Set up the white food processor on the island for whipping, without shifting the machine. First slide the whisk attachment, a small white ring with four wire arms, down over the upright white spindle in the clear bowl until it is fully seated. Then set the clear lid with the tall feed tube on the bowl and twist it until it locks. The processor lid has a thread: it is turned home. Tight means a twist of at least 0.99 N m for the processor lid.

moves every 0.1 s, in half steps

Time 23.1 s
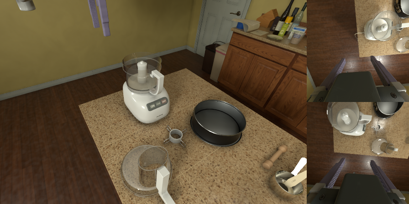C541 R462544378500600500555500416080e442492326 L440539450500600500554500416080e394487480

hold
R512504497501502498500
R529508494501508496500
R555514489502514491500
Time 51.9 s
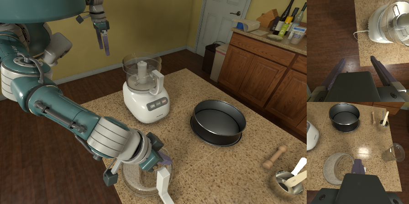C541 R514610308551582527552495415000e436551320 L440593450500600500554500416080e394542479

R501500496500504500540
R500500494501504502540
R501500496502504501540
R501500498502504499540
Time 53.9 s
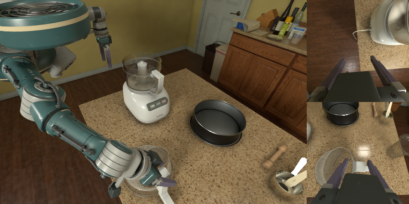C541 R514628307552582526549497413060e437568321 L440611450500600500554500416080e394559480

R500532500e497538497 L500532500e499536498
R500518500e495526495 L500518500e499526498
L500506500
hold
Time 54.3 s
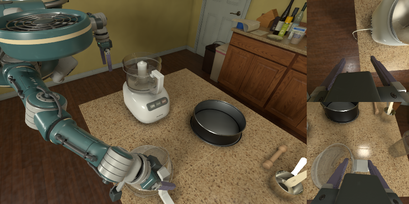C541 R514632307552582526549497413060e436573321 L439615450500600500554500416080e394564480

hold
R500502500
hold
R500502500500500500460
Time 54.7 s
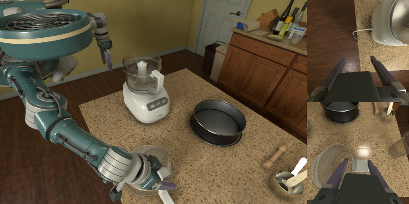C541 R514632307552582526549497413060e437573321 L440615450500600500554500416080e394564480

R500500500500500500460
R500500500500500500460
hold
R500500500500500500460
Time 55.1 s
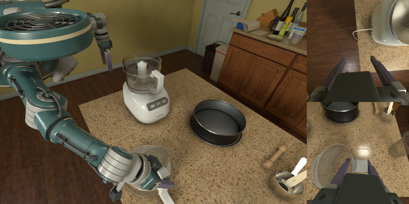C541 R514632307552582526549497413045e437573321 L440615450500600500554500416080e394564480

R500500500500500500460
R499500498498500501490
R502502499498500501490
R502502499499500498490
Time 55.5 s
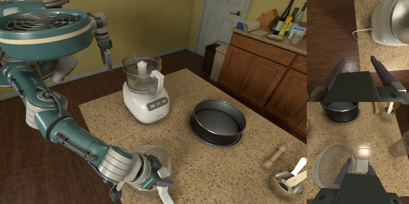C541 R514632307551582526549497413041e437573321 L440615450500600500554500416080e394564480

hold
hold
hold
R502502499498500499500
hold
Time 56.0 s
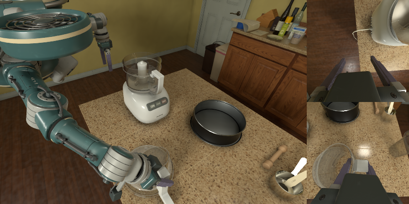C541 R513632307551582526549497413041e437573321 L440615449500600500554500416080e394564480

hold
hold
R502500499 L500498500
R502492499e498490499 L500490500e500488500
R502480499e500480500 L500480500e500478500
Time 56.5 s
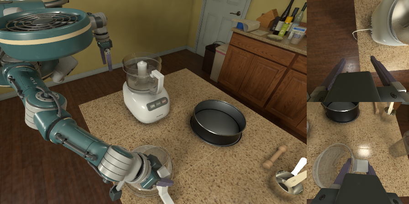C541 R513631307551582526549497413041e436573321 L440614449500600500554500416080e394564479

R501468498e500468500 L500468500e500468500
R499458498e500460500 L500462500e500460500
R500448500e499452498 L500452500e500452500
R500442500e497448497 L500444500e499448498
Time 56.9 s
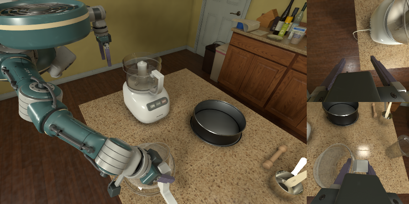C541 R514624307552582525549496413041e436565320 L439607450500600500554500416080e394556480

R498436501e497446497 L502438499e499446498
R498440501e497448497 L502442499e499446498
R498448501502500501500e499452498 L500450500e500450500
R501456502e500456500 L500460500e500456500
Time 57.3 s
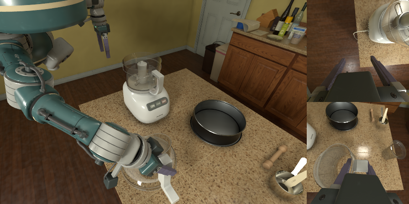C541 R514612307551582525549496413041e436555320 L440595450500600500554500416080e394545479

R501458502e501458502 L500462500e500460500
R501458502e500458500 L500462500e500462500
R500458500e500458500 L500460500e500460500
R500458500e500460500 L500460500e500460500
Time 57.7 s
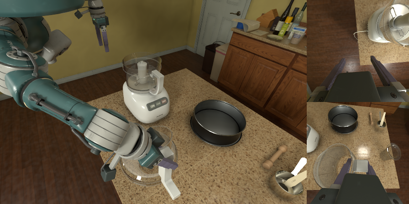C541 R514604307551582525549496413041e436546320 L440587450500600500554500416080e394537479

R500462500e500462500 L500462500e500462500
R498462501e498462499 L500462500e500462500
R500464500e499462498 L500464500e500464500
R500460500e499462498 L500462500e500464500
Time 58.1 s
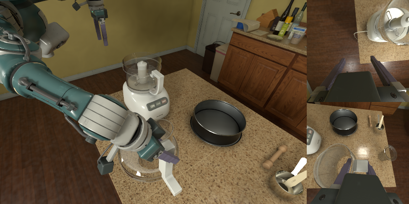C541 R514597307551582525549496413041e436539320 L440579450500600500554500416080e394529479

R500462500e500464500 L500466500e500466500
R498464501e500466500 L500468500e500468500
R500468500e500466500 L500470500e500468500
R500468500e500466500 L502470499e502468499
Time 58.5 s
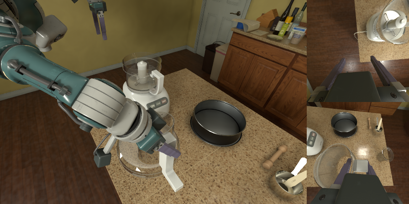C541 R514590307551582525549496413041e436532320 L439573450500600500554500416080e393523479

R500466500e500466500 L502466499e502466499
R500464500e498466499 L499464498e502466499
R501466502e498466499 L499468498e500468500
R498468501e498466499 L500470500e500470500
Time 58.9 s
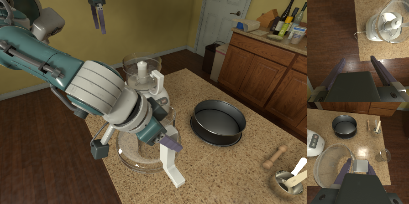C541 R514583307551582525549496413041e436525320 L439566449500600500554500416080e394516479

R498468501e500466500 L500470500e500468500
R500466500e500466500 L500466500e502466501
R500464500e500466500 L500466500e500468500
R500466500e500466500 L502468499e500468500
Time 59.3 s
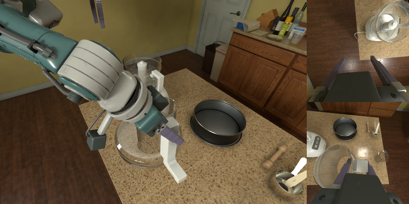C541 R514577307551582525549496413041e436519320 L439559450500600500554500416080e394509479

R500466500e499466498 L500470500e500468500
R500468500e500468500 L500470500e502468501
R500470500e500468500 L500470500e502470501
R498476501e501470502 L500478500e502472501
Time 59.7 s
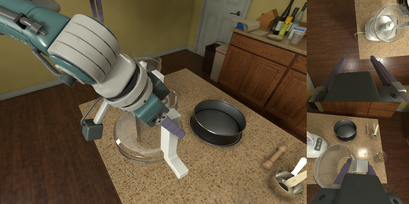C541 R514571307551582525549496413041e436512320 L440553450500600500554500416080e394503479

R501484502e501476504 L500488500e502480501
Re501490502 L500496500e501492502
hold
hold
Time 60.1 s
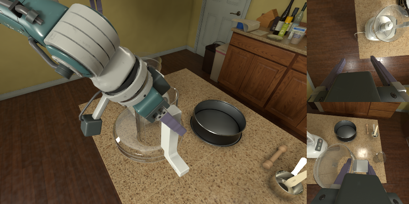C541 R514569307551582525549496413041e437509321 L439552450500600500554500416080e393501480

hold
hold
R497494521502498501500
R495486545502494501500
